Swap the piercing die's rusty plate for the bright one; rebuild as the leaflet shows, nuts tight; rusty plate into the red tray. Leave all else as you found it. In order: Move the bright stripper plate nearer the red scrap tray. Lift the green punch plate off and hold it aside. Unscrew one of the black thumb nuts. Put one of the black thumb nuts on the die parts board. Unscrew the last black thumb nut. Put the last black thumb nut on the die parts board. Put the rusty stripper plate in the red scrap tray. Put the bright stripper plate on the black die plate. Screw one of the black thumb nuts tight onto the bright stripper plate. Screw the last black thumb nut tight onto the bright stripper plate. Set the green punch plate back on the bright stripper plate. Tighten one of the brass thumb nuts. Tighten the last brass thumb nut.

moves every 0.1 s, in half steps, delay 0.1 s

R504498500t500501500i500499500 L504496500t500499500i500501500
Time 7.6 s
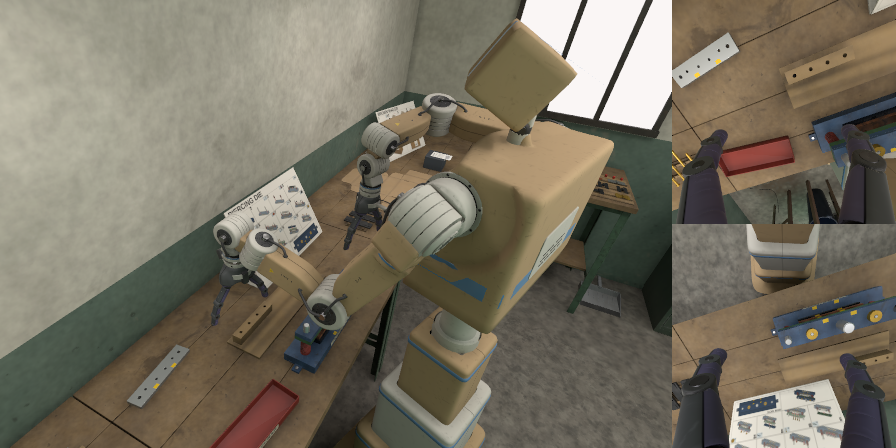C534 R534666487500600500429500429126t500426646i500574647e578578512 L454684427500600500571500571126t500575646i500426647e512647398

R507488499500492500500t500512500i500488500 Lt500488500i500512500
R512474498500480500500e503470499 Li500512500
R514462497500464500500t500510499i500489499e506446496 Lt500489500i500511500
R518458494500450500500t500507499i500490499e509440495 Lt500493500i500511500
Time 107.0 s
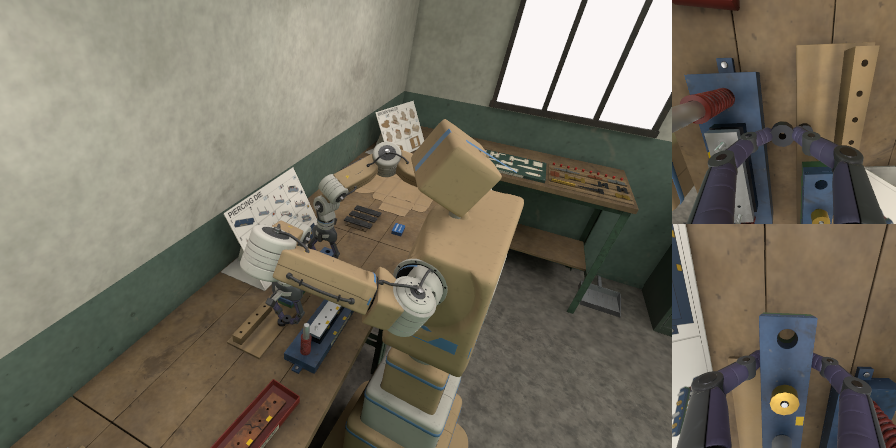C534 R506722528501600501590500455042t500472645i500531646e553626541 L487711446499600500410499543019t500516645i500481646e479616399

L583482487
L569498489
L549510492
L529514497
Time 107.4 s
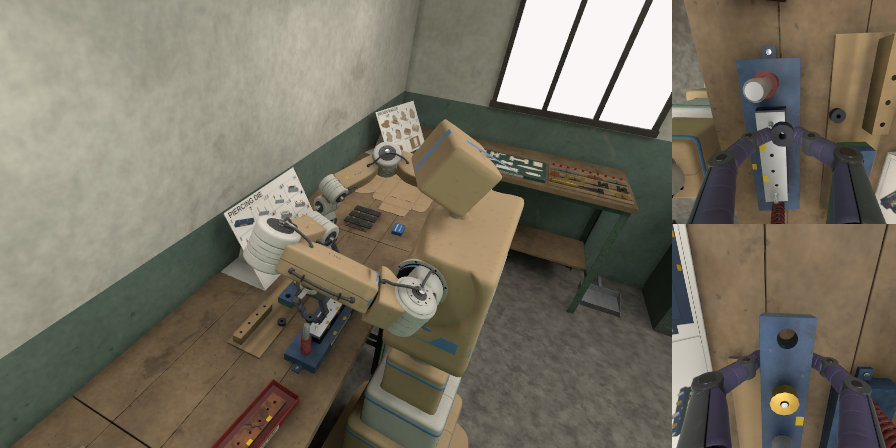C534 R506722528501600501590500455042t500472645i500531646e553626541 L501709444499600500410499543019t500516645i500481646e480615403

L516510498
hold
L503498499501500498500
hold
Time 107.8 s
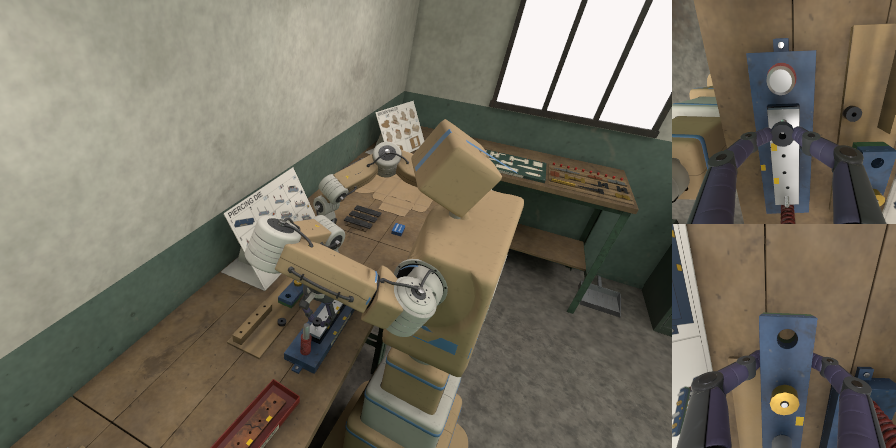C534 R506722528501600501590500455042t500472645i500531646e553626541 L503711444500600500410500543019t500516645i500481646e480616404

hold
L501506498
L499514497
L500514500
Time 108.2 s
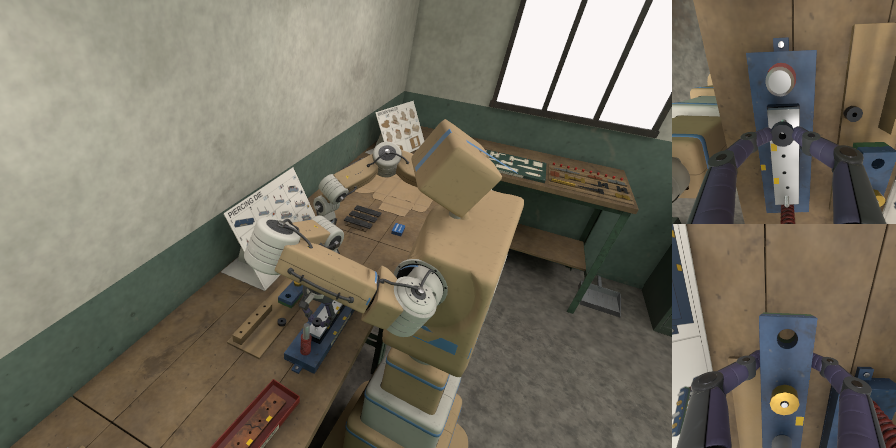C534 R506722528501600501590500455042t500472645i500531646e553626541 L503713444500600500410500543019t500516645i500481646e479618403

L502512501
L503510499
L503508499
hold
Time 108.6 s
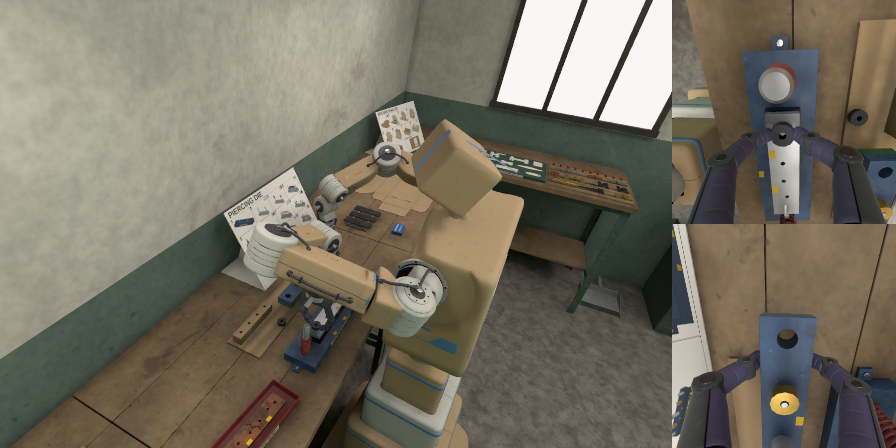C534 R506722528501600501590500455042t500472645i500531646e553626541 L503716444500600500410500543019t500516645i500481646e479620404

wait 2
Lt500478490i500535482
Lt500492497i500513495
Lt500501500i500499500
Lt500503500i500497500
Lt500504500i500496500
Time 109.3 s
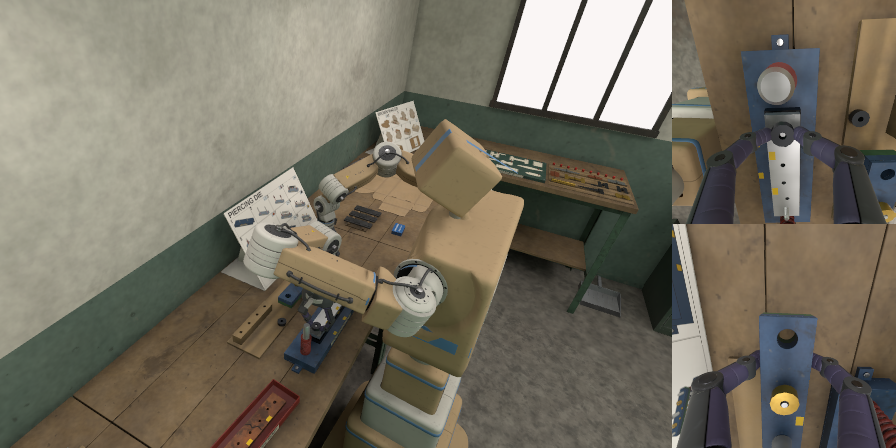C534 R506722528501600501590500455042t500472645i500531646e553626541 L503716444500600500410500543025t500519645i500478646e479620404

hold
hold
Lt500502500
L500498504t500502500
L495496528
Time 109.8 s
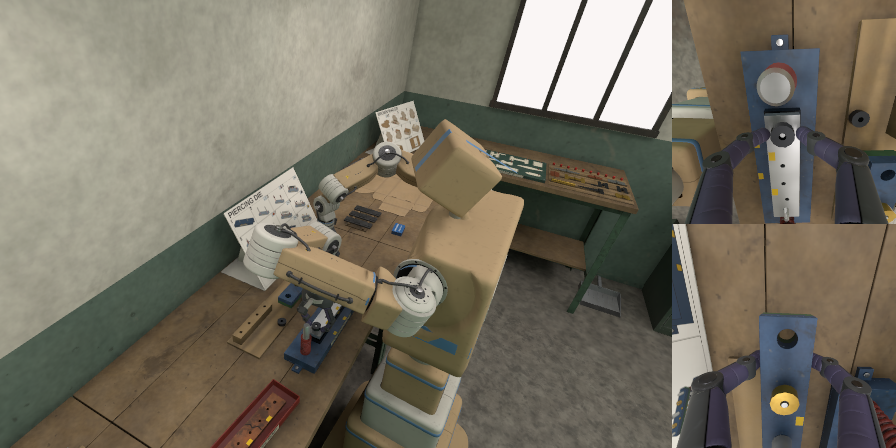C534 R506722528501600501590500455042t500472645i500531646e553626541 L503716444500600500410500543030t500522645i500476646e479620404

L490494546t500501500
L489494517
L490496472i500504500e494492472
Rt500540479i500442462 L479496450i500505499
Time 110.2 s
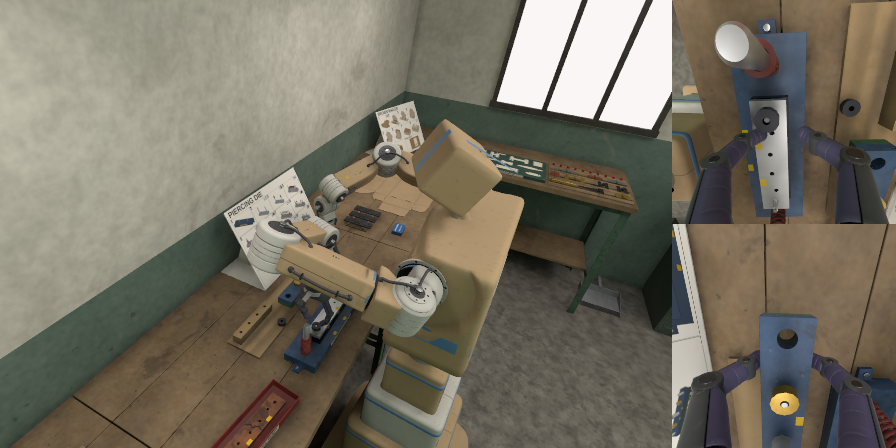C534 R506722528501600500590500455042t500472645i500531646e553626540 L501716448501600501410501543037t500524646i500470647e479619406

L473498446i500508499
L509498452i500513498
L555498462i500511498
L555496499i500502500
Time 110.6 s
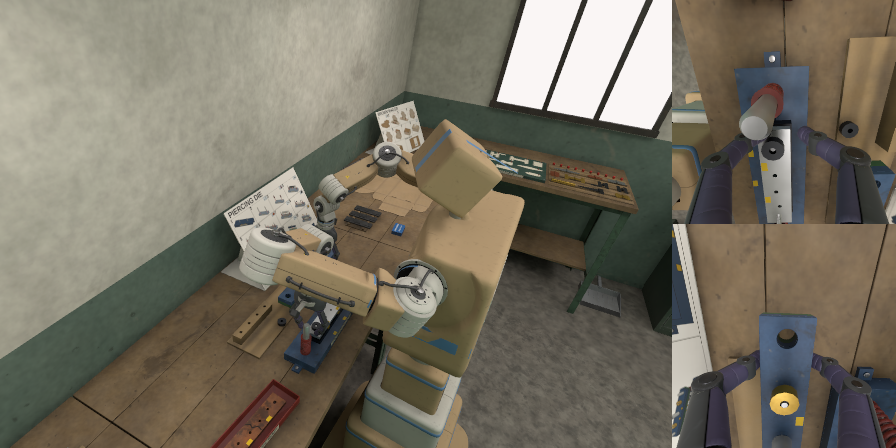C534 R506722528501600501589500455042t500472645i500531646e553626541 L501716439500600501410500543030t500524646i500477647e478619399

L534496533t500501500i500498500
L530498549
L533498550t500495499
L494498545t500491499
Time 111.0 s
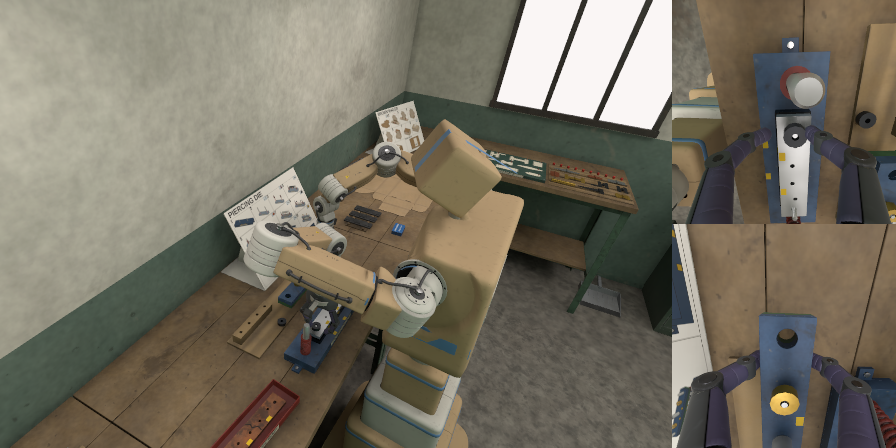C534 R506722528501600501590500456042t500472645i500531646e553626541 L508716446500600500410500543036t500530646i500477646e481619410

L451496536t500492499i500499500
L450498501t500498500e492498473
L474498463t500501500
L477498450
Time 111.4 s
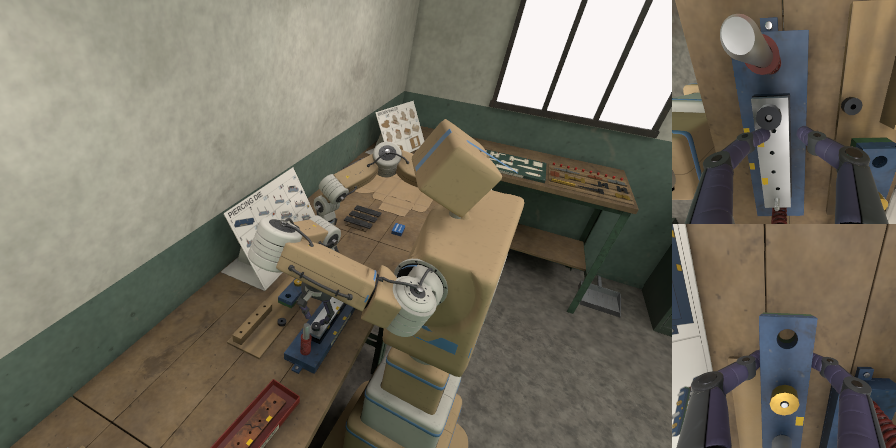C534 R506722528501600501590500455042t500472645i500531646e553626541 L501716449501600501410501543032t500523646i500474647e480619406

L470498447
L510498454i500510498
L555498462i500509499
L555498497i500503500
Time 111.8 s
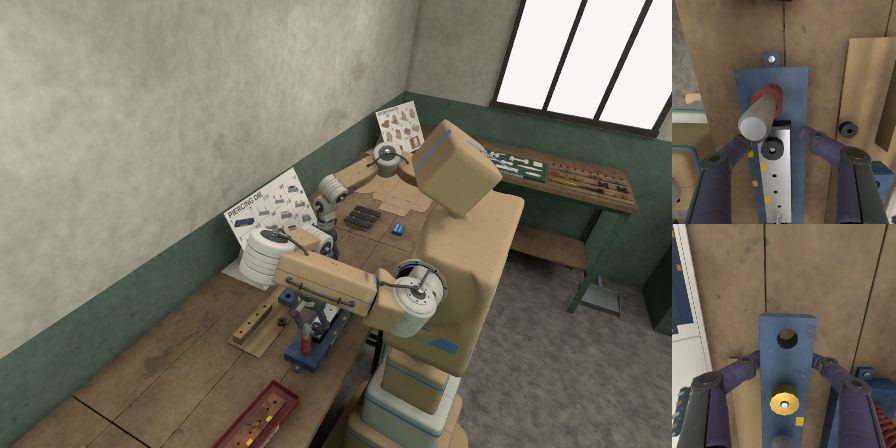C534 R506722528501600501589500455042t500472645i500531646e553626541 L501716439500600501410500543033t500525646i500476646e478619399

L531496534i500500501
L529496551e515498558
L534498553i500499500e518494557
L495498543t500491499e510500528
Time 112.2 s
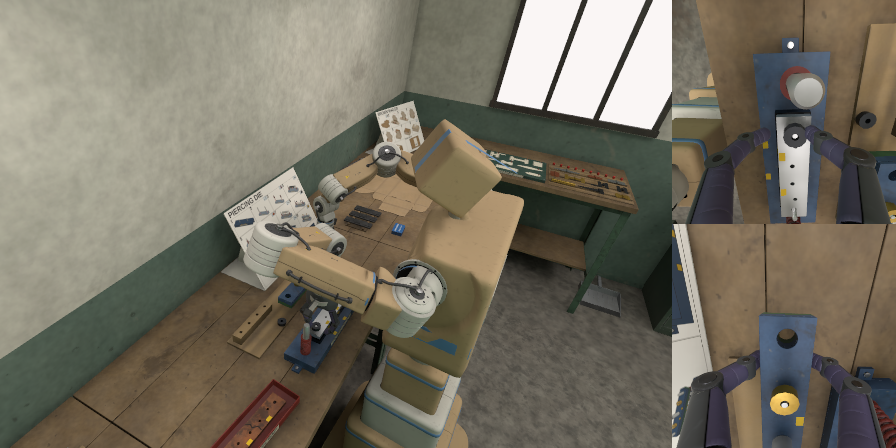C534 R506722528501600501590500455042t500472645i500531646e553626541 L508716445500600500410500543039t500531647i500477647e481618410

L450496533t500493499
L450498501t500498500
L471498466t500501500
L477498450
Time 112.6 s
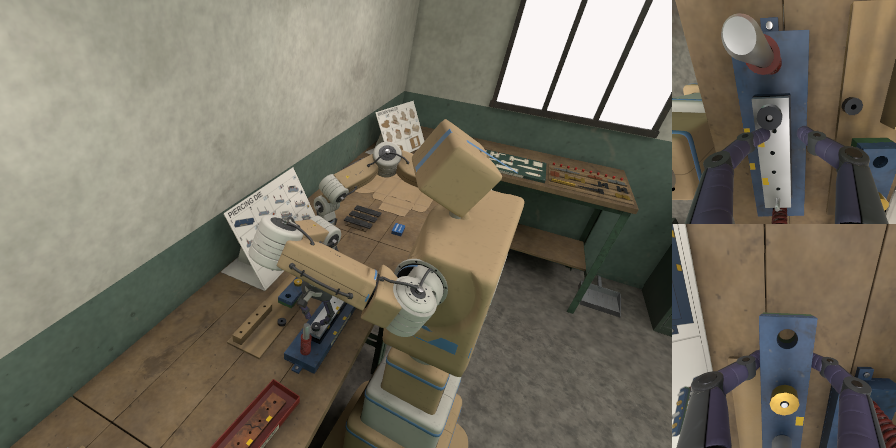C534 R506722528501600501590500455042t500472645i500531646e553626541 L501716449501600501410501543033t500523646i500474647e480619406

L473498446
L510498454i500511498
L556498464
L555498499i500502500
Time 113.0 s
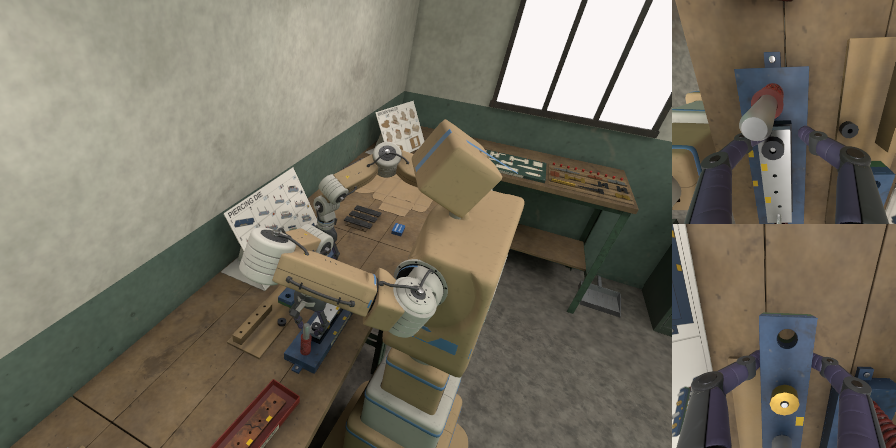C534 R506722528501600501589500455042t500472645i500531646e553626541 L501716439500600501410500543032t500525646i500476647e478619399

L532498533i500499500
L530498549
L533498550t500494499
L494498545t500490498e511500531
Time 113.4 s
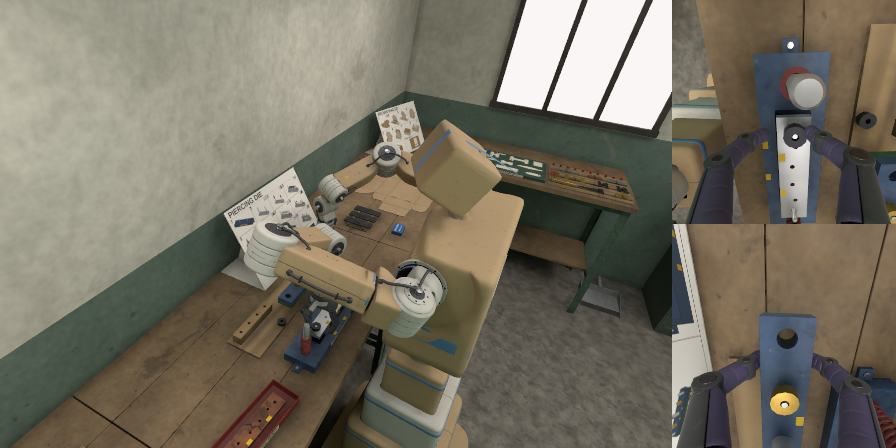C534 R506722528501600501590500455042t500472645i500531646e553626541 L507716445500600500410500543039t500532647i500476646e481619410

L451496536t500492498
L450496501t500499500
L471498464
L477498450t500502501
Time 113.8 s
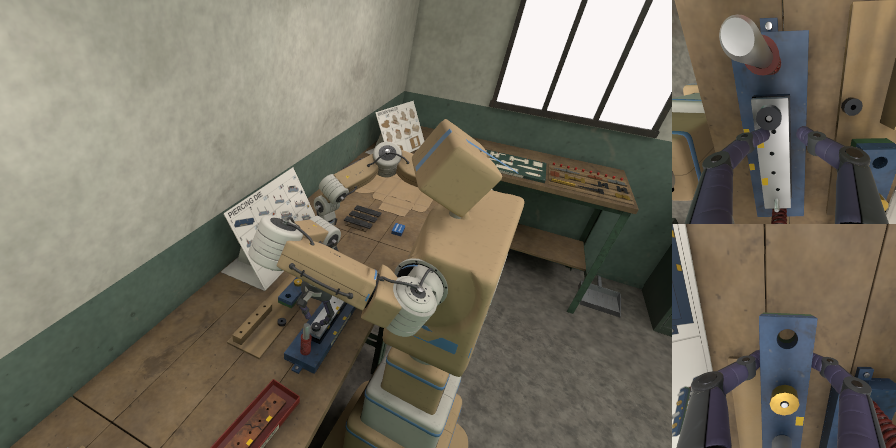C534 R506722528501600501590500455042t500472645i500531646e553626541 L501716449501600501410501543033t500523646i500473647e480619406

L472498447i500507499
L512498455i500511498
L556498464i500508499
L555498499i500502500
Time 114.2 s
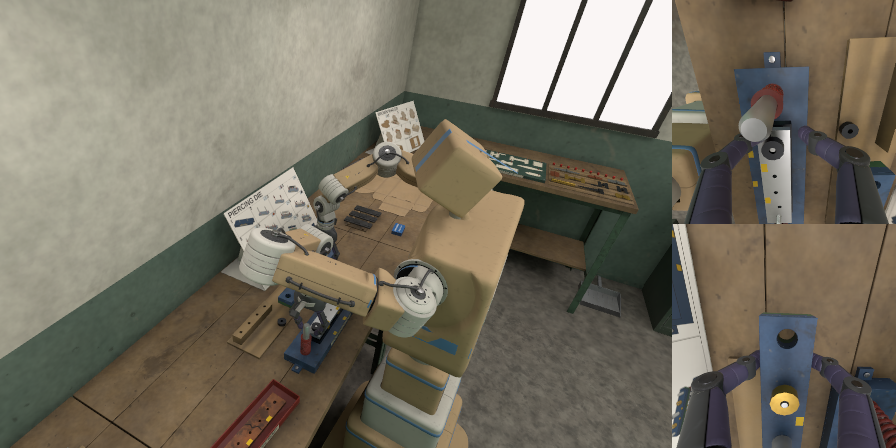C534 R506722528501600501589500455042t500472645i500531646e553626541 L503716438500600501410500543031t500524646i500477646e478619399

L534498533e512496550
L530496549i500499500
L533498550i500499500
L496498546t500491498
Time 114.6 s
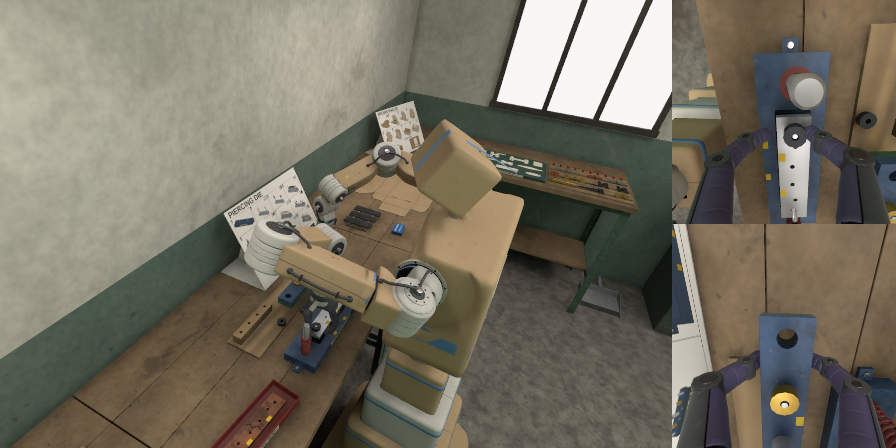C534 R506722528501600501590500455042t500472645i500531646e553626541 L507716445500600500410500543038t500531647i500477646e481618410

L451496536t500492498
L448498500t500498499
L475498466t500501500
L505498461
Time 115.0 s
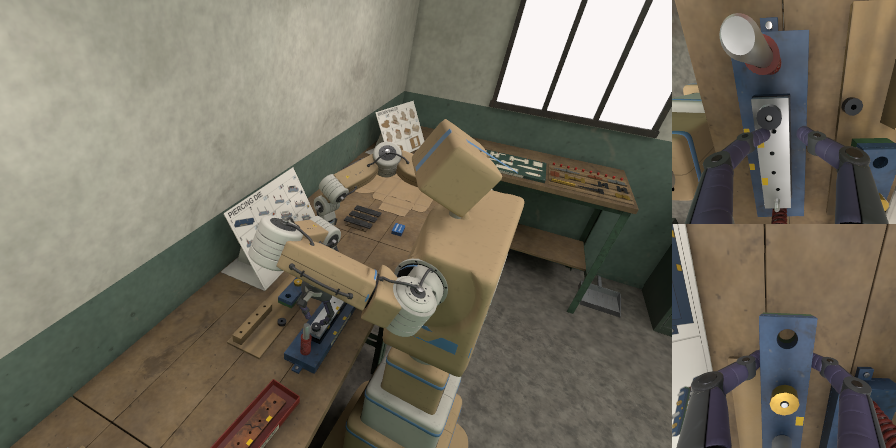C534 R506722528501600501590500455042t500472645i500531646e553626541 L501716449501600501410501543033t500523645i500474647e480619406

L516498472
L514498486i500506499
hold
Li500501500
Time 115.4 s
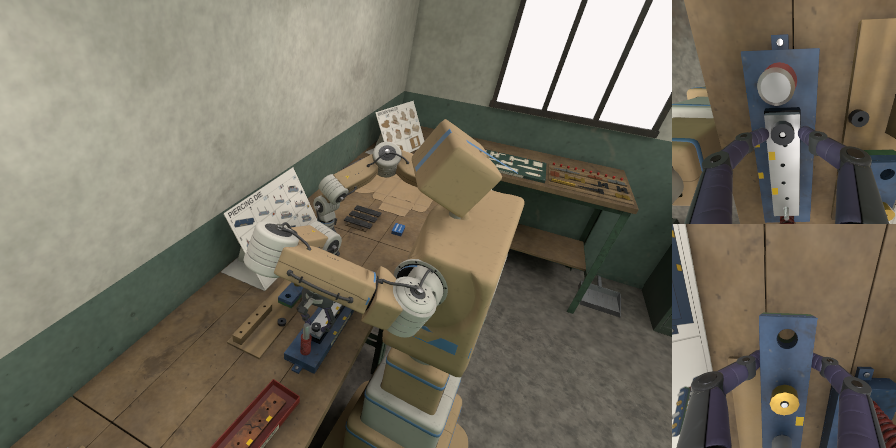C534 R506722528501600501589500455042t500472645i500531646e553626541 L503716444500600500410500543032t500524646i500476646e479619404

hold
L502498505i500499500
L497498529
L489496547
L489496517
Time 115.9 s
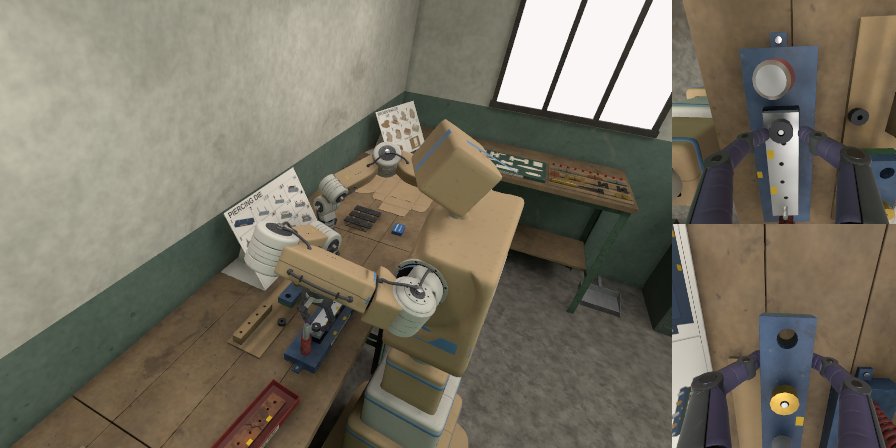C534 R506722528501600501590500455042t500472645i500531646e553626541 L501716449500600500410500543035t500524646i500473647e480619408

L488498471i500503499e495494474
L479498450499502502500i500502500
L473498446i500506499
L511498453i500512498
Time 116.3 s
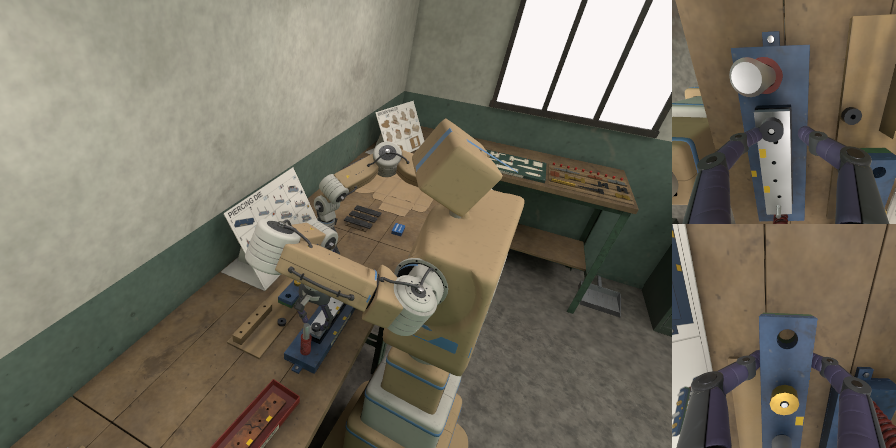C534 R506722528500600501590500455042t500472645i500531646e553626540 L498716443500600500410500544041t500524646i500467648e479618401

L555498462500500500500i500510498
L555498497i500502500
L534498533
L530498549
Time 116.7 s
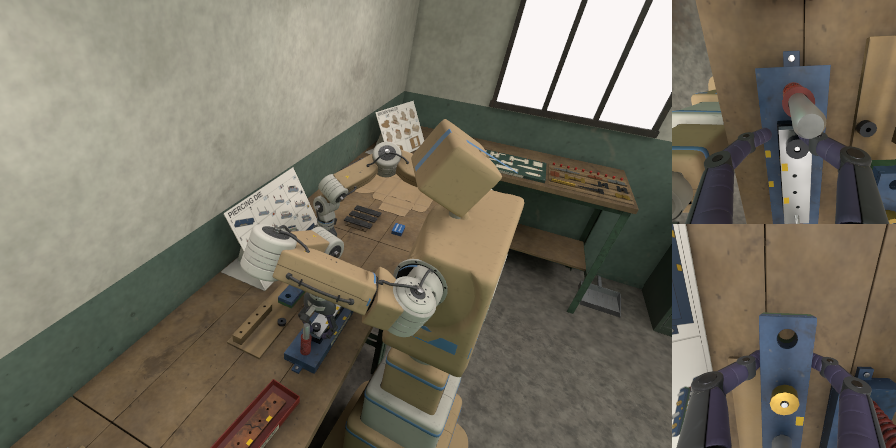C534 R506722528501600501589500455042t500472645i500531646e553626541 L505716440499600500410499543036t500530647i500478646e479618404

L535498551t500494499i500498500
L496498546t500490499
L449496535t500493499i500499500
L448498500t500499500e491498470
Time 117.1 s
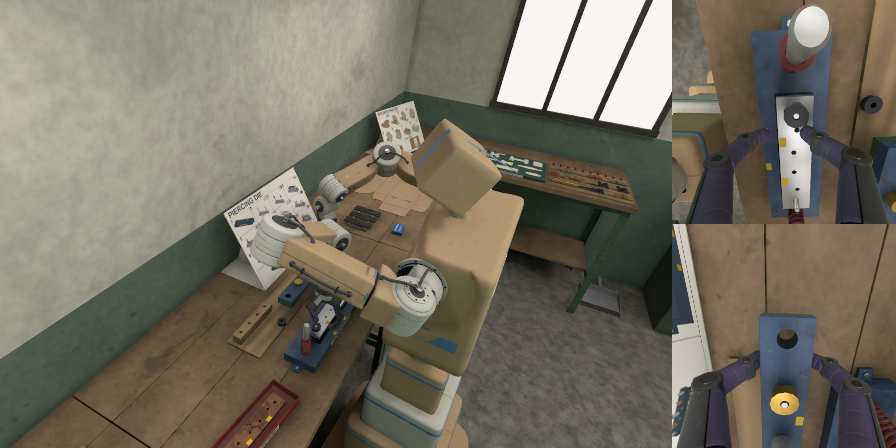C534 R506722528500600501590500456042t500472645i500531646e553626541 L505716450500600499410500544031t500524646i500476646e481619410

L474498463t500501500e491494459
L477496450
L472498447t500501500i500506499
L510498454i500511498
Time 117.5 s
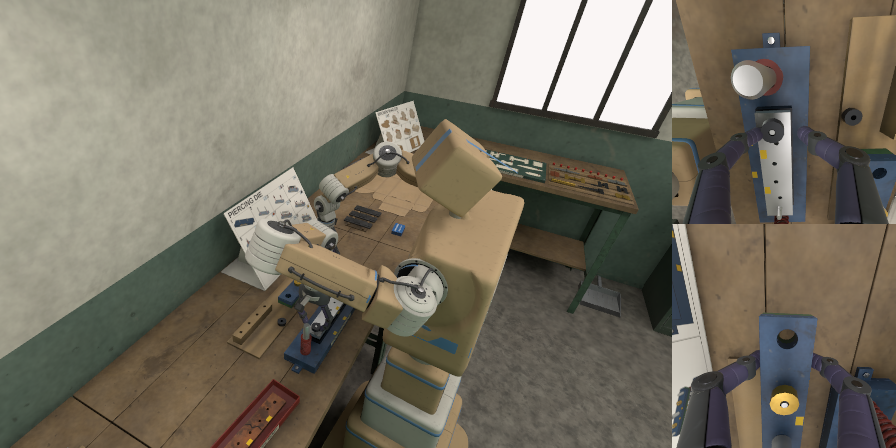C534 R506722528500600501589500455042t500472645i500531646e553626541 L498716442500600500410500544038t500524646i500470648e479618401

L556498463
L555498499i500502500
L533498535
L529498551i500499500
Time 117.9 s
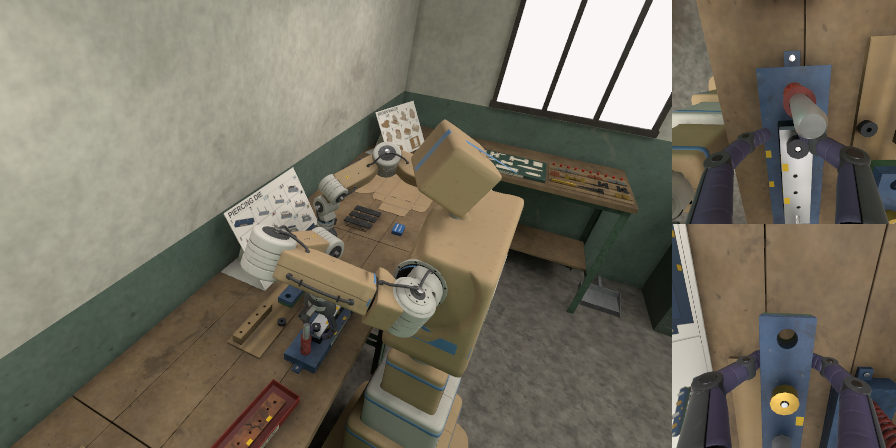C534 R506722528501600501589500455042t500472645i500531646e553626541 L505716439499600499410499544033t500527646i500477646e479618404

L534498553i500499500
L496496546t500491498
L450496533t500494499e500498496
L451498499t500499500
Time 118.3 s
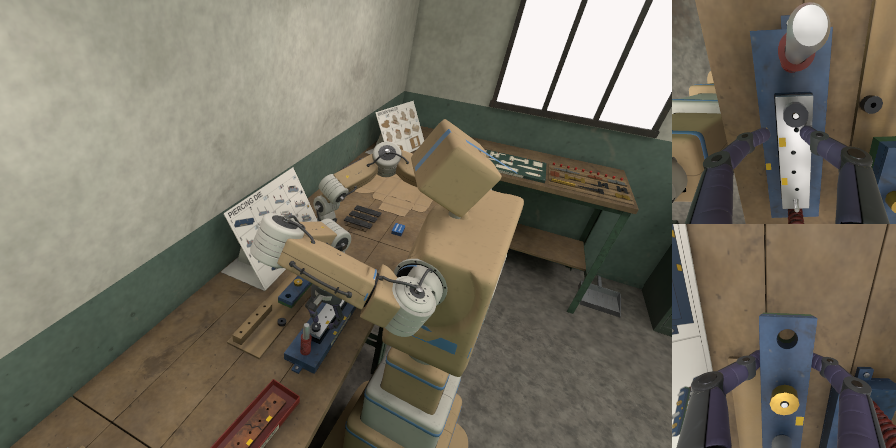C534 R506722528500600501590500455042t500472645i500531646e553626541 L503716450500600499410500544031t500524646i500476646e481619411

L473498465
L477498452
L472498447i500506499
L511498453i500511498
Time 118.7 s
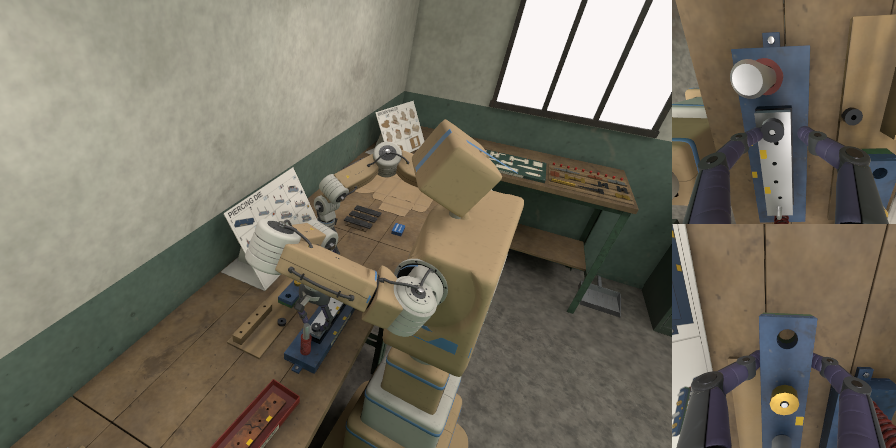C534 R506722528500600501589500455042t500472645i500531646e553626541 L498716442500600500410500544038t500524646i500470648e479618401

L555498462i500509498
L555498499i500502500
L533498535
L530498549
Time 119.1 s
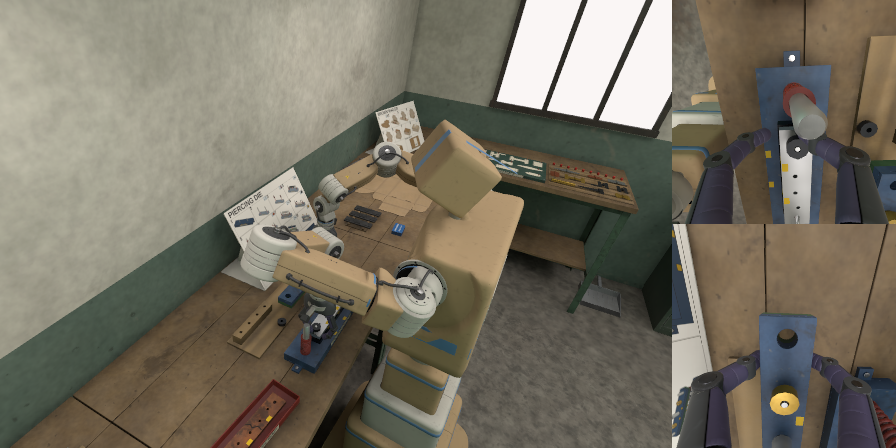C534 R506722528501600501589500455042t500472645i500531646e553626541 L505716439499600499410499544033t500527646i500477646e479618404

L534498553i500499500e515498554
L496496546t500491498e508498527
L451496536t500492498e499500497
L450498501t500498500
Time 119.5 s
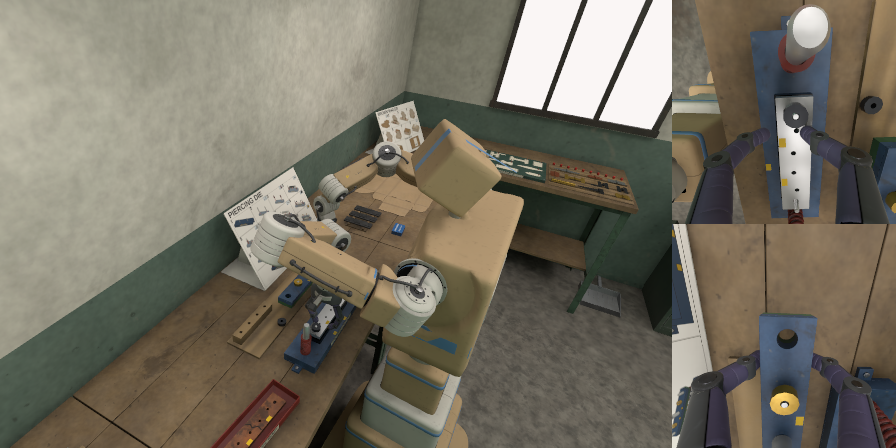C534 R506722528500600501590500455042t500472645i500531646e553626541 L504716450500600499410500544031t500524646i500476646e481618411

L471498464t500501500
L477496450
L473498446i500506499
L511498453i500511498
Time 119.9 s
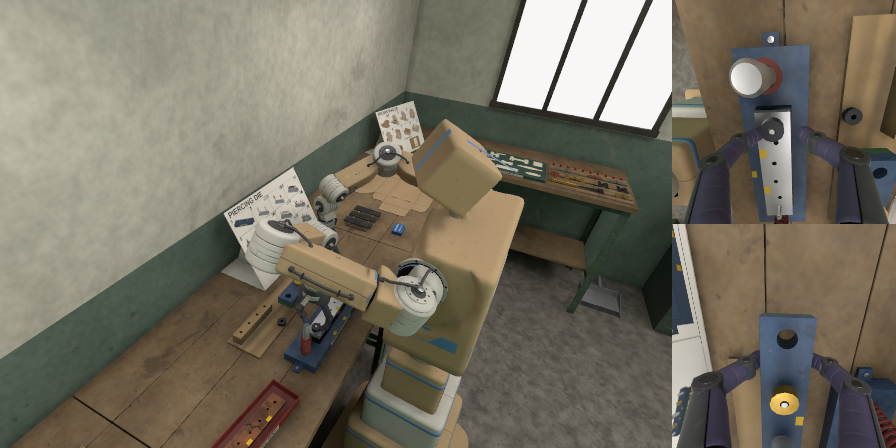C534 R506722528500600501590500455042t500472645i500531646e553626541 L499716443500600500410500544040t500524646i500468648e479618401

L556498464i500509499
L555498499i500502500
L531498534i500499500
L530498549
